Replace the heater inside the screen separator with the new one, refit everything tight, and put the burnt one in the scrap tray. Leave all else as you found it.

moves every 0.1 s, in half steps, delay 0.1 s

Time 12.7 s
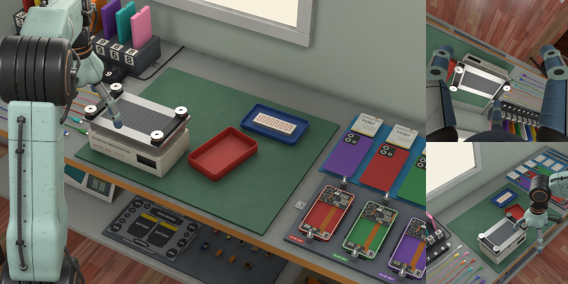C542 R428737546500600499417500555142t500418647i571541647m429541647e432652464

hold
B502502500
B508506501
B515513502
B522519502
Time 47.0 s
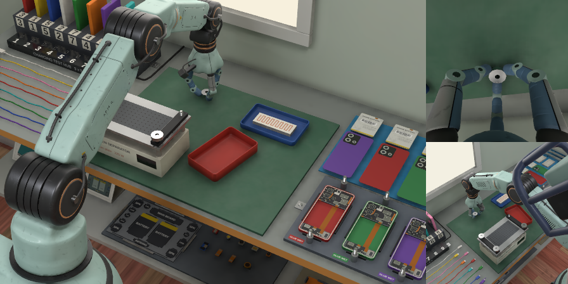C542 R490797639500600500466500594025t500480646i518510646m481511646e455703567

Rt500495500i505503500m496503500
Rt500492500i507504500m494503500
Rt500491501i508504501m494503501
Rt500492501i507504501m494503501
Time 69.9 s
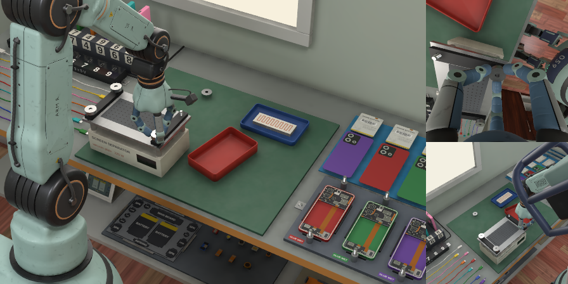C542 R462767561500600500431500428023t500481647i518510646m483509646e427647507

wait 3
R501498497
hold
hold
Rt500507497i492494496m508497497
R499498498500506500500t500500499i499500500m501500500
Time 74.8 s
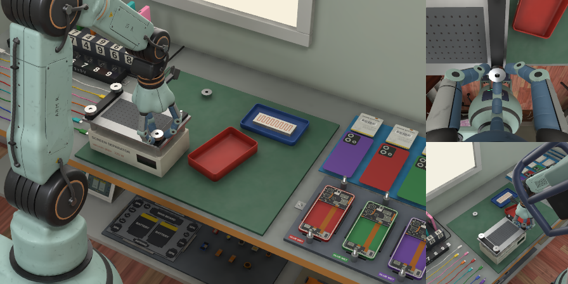C542 R462767561500600500550500413028t500479647i520511646m481511647e427647507

R502500499500452500500i496497500m504497500
R502500499500426500500t500505498i497498498m504498498
R500500500500404500500t500511495i492495495m510496495
R500500500499394498500t500514494i489493493m514495493
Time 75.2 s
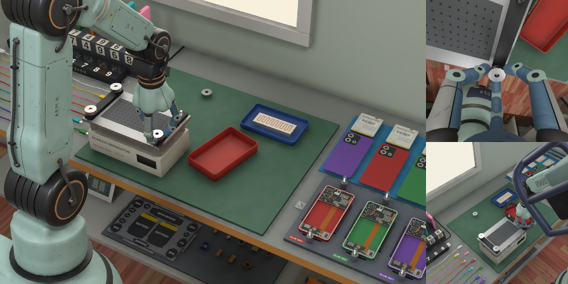C542 R462767561500600500583500444025t500479647i517511647m481509647e427647507

R500500500499392498500t500513494i488491493m515495492
R503498501500390500500t500514494i487490493m516494492
R503498501500392500500i486489492m517494492
R501498502499392498500
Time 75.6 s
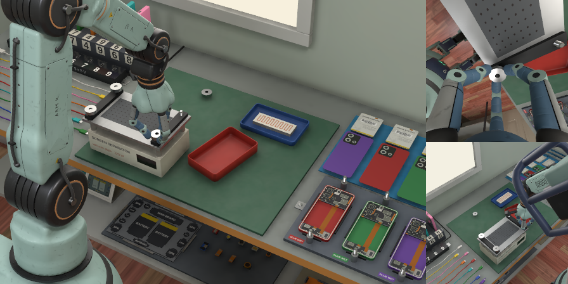C542 R462767561500600500597500523023t500481646i517511646m483508646e427647507

R501498502499392498500
R501498502500392500500
R501498502500390500500
R501498502499392498500
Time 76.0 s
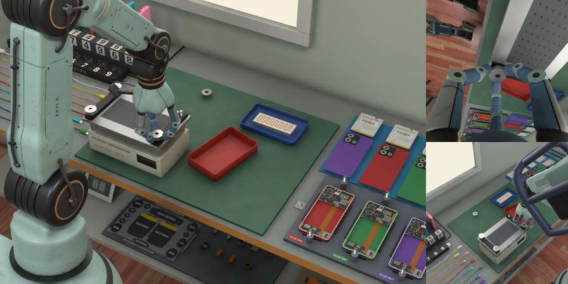C542 R462767561500600500549500587023t500481646i517511646m483509646e427647507

R499498503499392498500
R499498503500392500500
R499498503500392500500
R499498503500394500500i487489492m517495492
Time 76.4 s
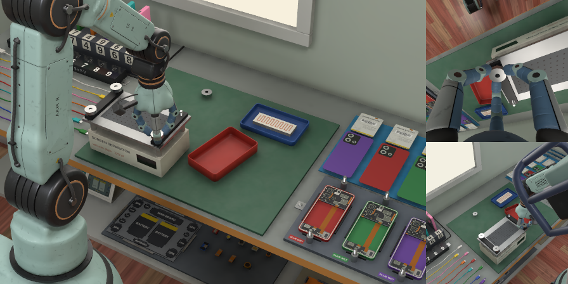C542 R462767561500600500470500596023t500481647i517511646m483509646e427647507

R498498501500390500500
R498498501499390498500
R498498501499392498500
R497498499500390500500
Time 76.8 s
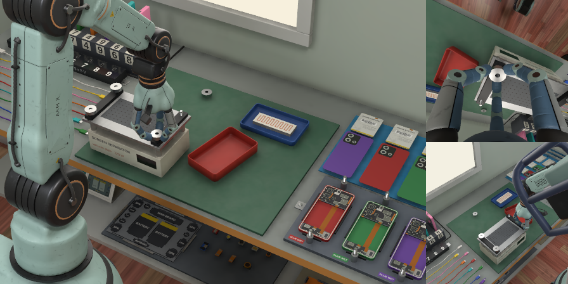C542 R462767561500600500410500543023t500481647i518510646m483509646e427647507

R497496499500390500500
R499496498500394500500
R499494498500394500500
R499494498500408500500
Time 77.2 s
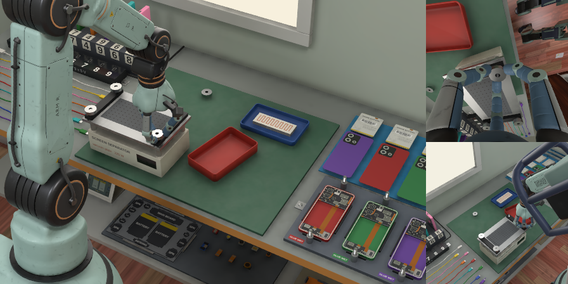C542 R462767561500600500407500463023t500481647i518510646m483509646e427647507

R499494498500432500500
R499498498500462500500i484489492
R499500498500488500500
hold
